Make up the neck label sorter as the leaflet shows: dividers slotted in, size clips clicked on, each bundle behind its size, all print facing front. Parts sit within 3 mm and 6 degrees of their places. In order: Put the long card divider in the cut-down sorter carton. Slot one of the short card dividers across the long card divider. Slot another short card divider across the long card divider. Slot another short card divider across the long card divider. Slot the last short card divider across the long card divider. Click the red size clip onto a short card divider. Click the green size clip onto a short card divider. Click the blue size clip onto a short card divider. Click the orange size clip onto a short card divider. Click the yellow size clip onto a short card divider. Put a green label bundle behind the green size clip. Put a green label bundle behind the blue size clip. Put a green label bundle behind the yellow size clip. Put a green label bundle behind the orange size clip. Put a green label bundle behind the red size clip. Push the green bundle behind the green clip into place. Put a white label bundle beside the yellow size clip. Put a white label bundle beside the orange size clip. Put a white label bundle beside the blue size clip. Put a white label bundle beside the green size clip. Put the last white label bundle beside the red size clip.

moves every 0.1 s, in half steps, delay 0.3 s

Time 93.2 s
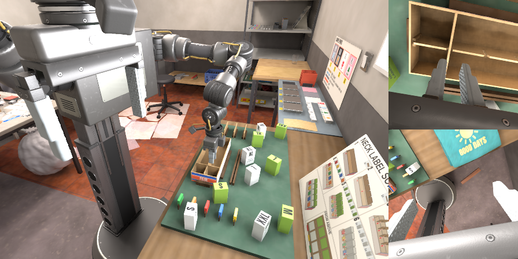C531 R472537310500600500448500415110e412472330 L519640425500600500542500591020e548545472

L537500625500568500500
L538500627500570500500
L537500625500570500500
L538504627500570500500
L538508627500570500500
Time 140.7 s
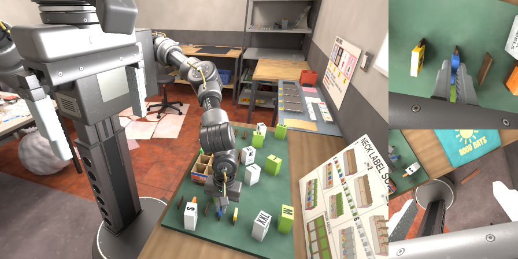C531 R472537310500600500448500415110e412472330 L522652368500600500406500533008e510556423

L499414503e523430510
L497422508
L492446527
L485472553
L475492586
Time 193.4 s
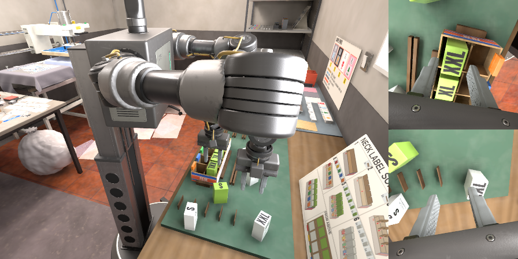C531 R543622366500600500598500482042e524526317 L518630412501600500406501533042e548533460

R480516574501418502500 L566494621501492502500e536462624
R485518549501444502500 L566498621501492502500e530470629
R490512523500472500500 L566498621501490502500e523486635
L565500619500490500500e516494643
L566502621500490500500e505496642
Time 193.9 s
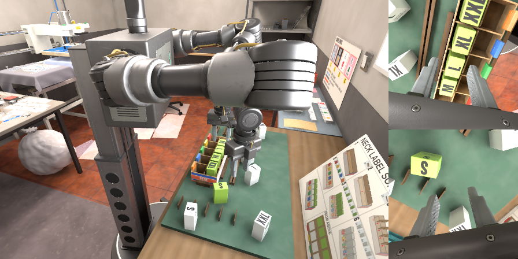C531 R537624386500600500582501557042e535527334 L531622436501600500404501528042e557524487

L564504622500492500500e495504641
L566504621502492499500e487514638
R500500500 L566508621503492501500e479516631
L566510621503490501500e470512624
L565510619500490500500e463506614
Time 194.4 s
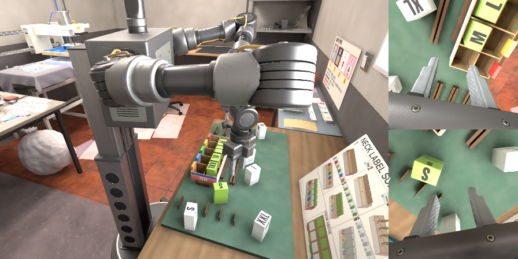C531 R536625388500600500577500563042e536527335 L547622466500600499402500520042e557524522

L564510618500492500500
L560508609500492500500
L544506583
L528504553502496499500
L515502524
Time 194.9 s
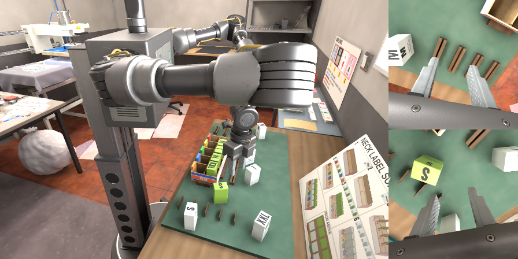C531 R536625388500600500577500563042e536527335 L563624495499600499401499513042e549527550

hold
hold
hold
hold
B496500496
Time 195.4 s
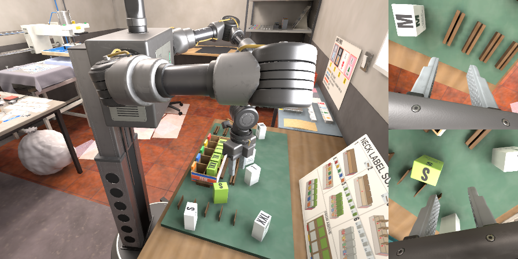C531 R536625388500600500578500563042e536527335 L569625505499600500401499511042e546528554

B483500485
B468501471
B460501463
B462501465
B475501478
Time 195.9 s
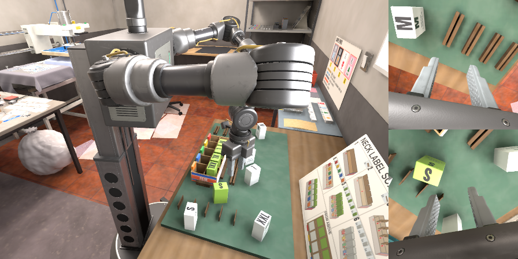C531 R532626386499600499579501561042e526527332 L567626503499600500401499513042e544528551

hold
hold
hold
hold
L490492498499500498500
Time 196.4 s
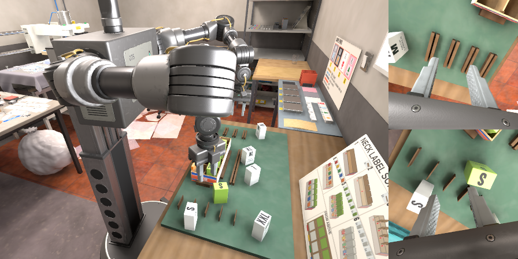C531 R512625381501600500584500554042e507527328 L556624493500600500402500521042e541528545

hold
hold
hold
hold
hold
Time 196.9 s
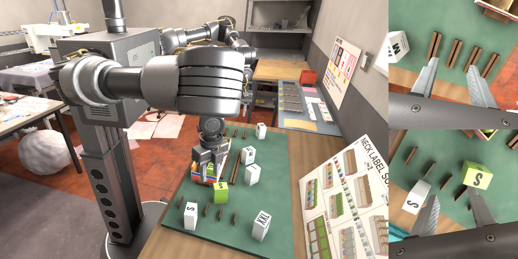C531 R512625381500600500584500555042e507527328 L557625494500600500402500521042e540528545

hold
R500498500496490497500 L513492500500496500500
R508498503492476493500 L538492500500490500500
R518498504483452484500 L575498501500480500500
R525498505479432477500 L601512503500472500500
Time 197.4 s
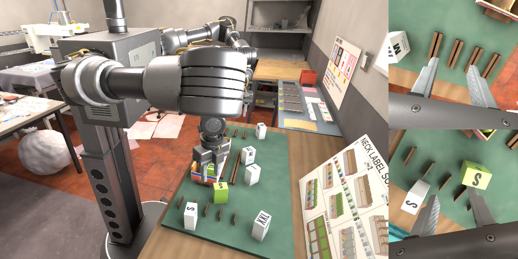C531 R513625381500600500584500555042e508527328 L558625494500600500402500521042e541528545

R530502509477416469500 L618536501500468500500
R532510513479410464500e526504554 L616554502501468497500
R531530515485414463500e518536525 L590556500501476497500
R529548516492420463500e501568484 L561542500501484497500
R520550512496438471500e488588456 L531524499
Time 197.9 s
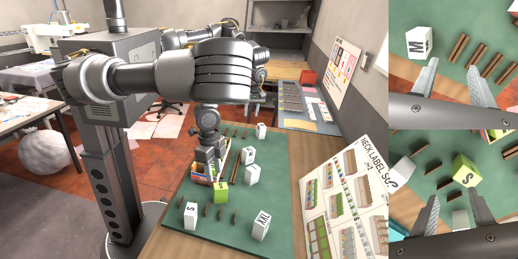C531 R518625382521597490546500589042e514526340 L579628494499600500400499501042e545534535

R512538505499460480500e478570450
R504520503502482490500e481546460
R501508502e488518481
Re496506493
hold
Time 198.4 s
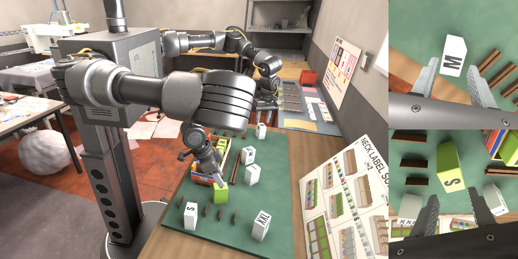C531 R524635385546589502494501600042e512541334 L590636494500600500400500491042e547538529

hold
R501512497 L500504500
R502526499 L503510501501498502500
R503538501 L503518501
R501540502 L502522499
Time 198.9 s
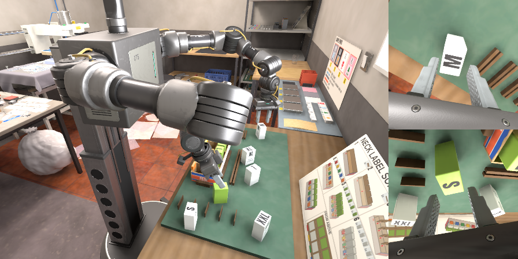C531 R524635386547588503493500600042e511543333 L590636494500600500400500491042e547538529

R500528500 L500526500
L500526500
L497520499
hold
L500500500
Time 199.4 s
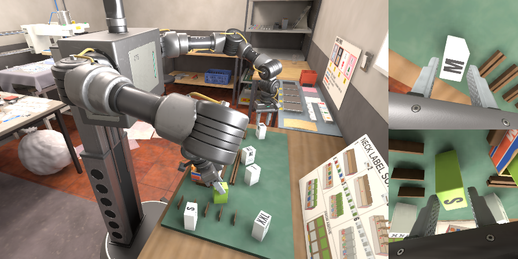C531 R524643386547588503493500600042e509551331 L591641494499600500400499490042e548542527

hold
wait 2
R500500500500500500460
R500500500500500500460
R500500500500500500460
R500500500500500500466
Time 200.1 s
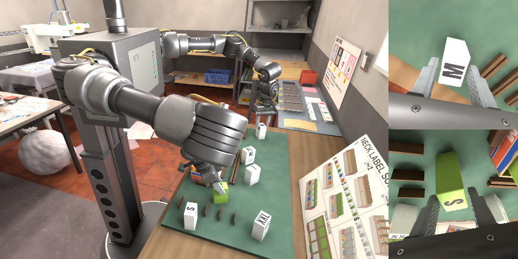C531 R524643386547588503493500600042e509551330 L590643494500600500400500490042e548543527

R500496500
R500484500
R498468501
R499440503
R501416506500496500500e516408521
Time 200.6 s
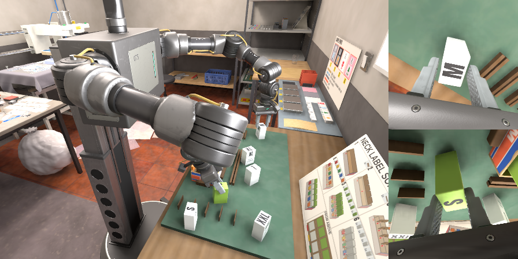C531 R524643385547588503493500600033e510550331 L590643494500600500400500490042e548543527

R506404529500488500500 Le501494497
R509408556500478500500
R515430594500464500500
R520458620500452500500
R523482635500446500500
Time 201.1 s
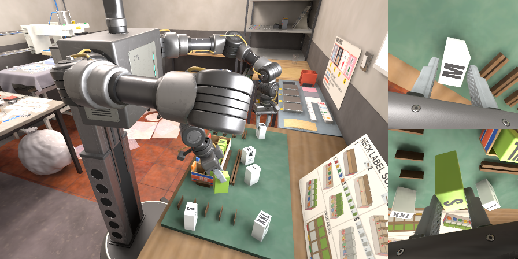C531 R525625389547588506488499599033e512530336 L590643494500600500400500490042e548542526

R523492639500446500500e524518559
R522498640502444499500e524524562
R521500638502444499500
R521502638502444499500
R521506638502444499500
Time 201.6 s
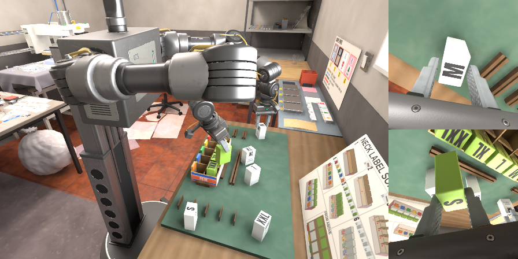C531 R530618419540589523449500586033e518530351 L590643494500600500400500490042e548543526

R522508636502444499500e516524582
R520510632502446499500
R516508612502454499500
R512508587502464499500
R508506550502480499500
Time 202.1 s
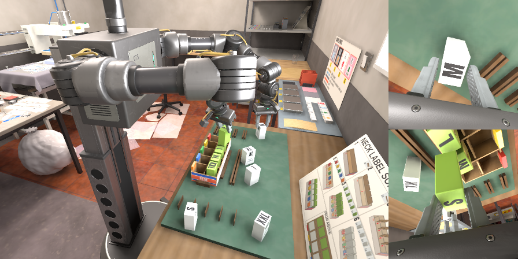C531 R535619453525589539415500553033e523537370 L590643494500600500400500490042e548543526

R504506520
R502502504500498500500
hold
hold
hold
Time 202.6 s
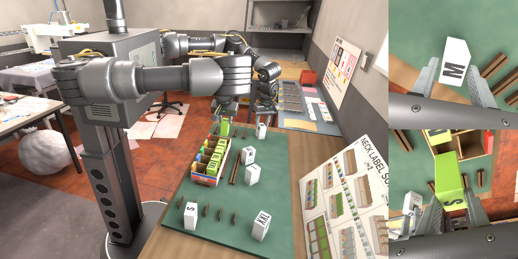C531 R537621468516588545406500534033e523539379 L590643494500600500400500490042e548543526

R502502499494500501500
R502506499486500503500
R502520499
R498536501
R499556498
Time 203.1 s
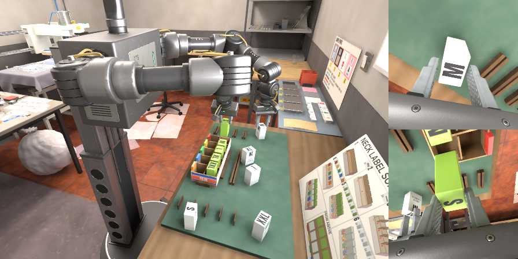C531 R537621468515589542406500533033e523538382 L590643494500600500400500490042e548543526

R499568498
R501570497
R500564500
R496566493
R496558488
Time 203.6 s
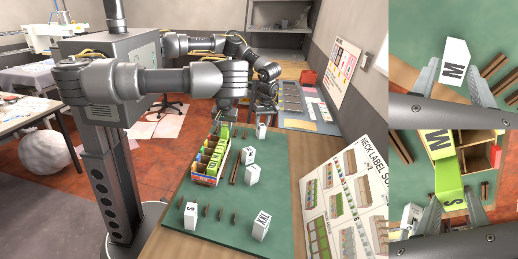C531 R538632469514591539406501533033e523546385 L590643494500600500400500490042e548543526

R497540486
hold
R497516486
hold
hold
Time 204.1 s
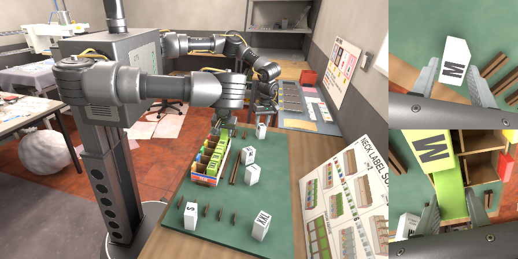C531 R538640470514591540406500534034e522552386 L590643495500600500400500490042e548543527

R497490486
R497464486
R499430489
R499412498496500502500
R499420507495500503500
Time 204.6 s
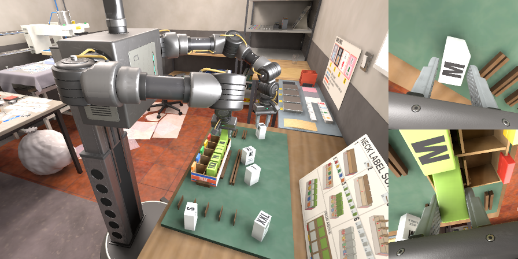C531 R538639469515591539406501534034e523550385 L590643495500600500400500490042e548543526

R500448513495500503500
R502474512496500500500 L499502503
hold
R502498499 L501500497
hold
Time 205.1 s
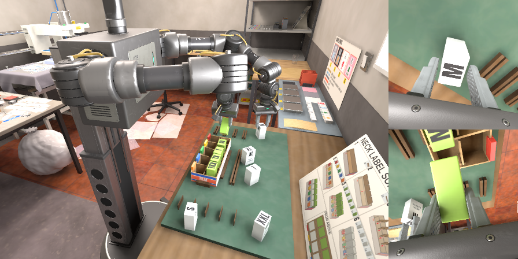C531 R538623470513592536406501533034e523538387 L590643494500600500400500490042e548543526

R499500498
R498500501498500501500
R500498500495500503500
R501498502487500505500
R501498502480500508500
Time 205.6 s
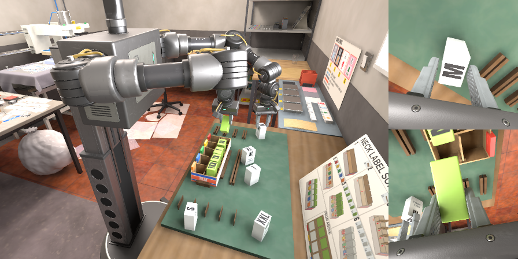C531 R538622470514592536406501533034e523538388 L590643494500600500400500490042e548543526

R501506502473500509500
R503516505471500509500e485516578
R502520508476500506500e486574564
R499518503487500505500e491614534
R498514492493500504500e491596509
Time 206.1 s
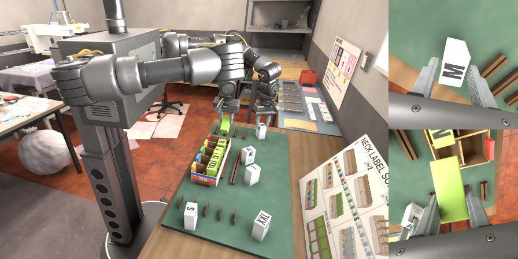C531 R538623470508597521406500533034e520536401 L590643494500600500400500490042e548543526

R497510490e495552503
hold
hold
R498498501
R501498497
